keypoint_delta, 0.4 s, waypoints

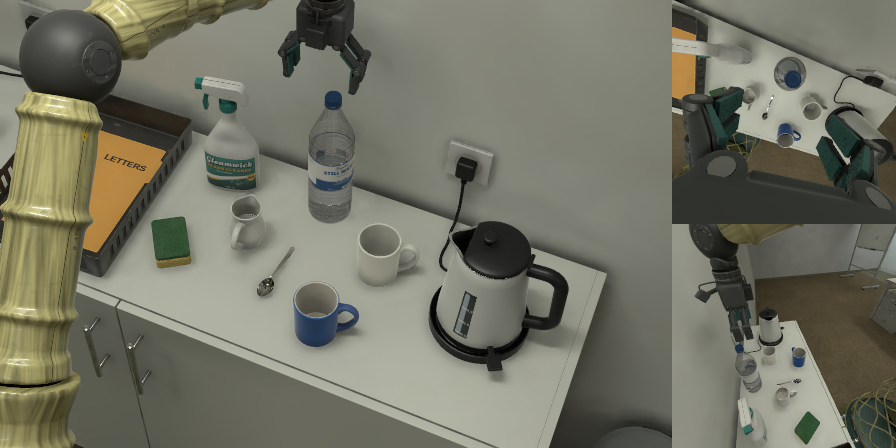R 11 1163 1268, 0 100 0, 94 0 -34, 101. Camera 1553, 2 77 63, 100 -3 0

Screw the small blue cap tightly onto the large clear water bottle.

R490490476489499501509499494
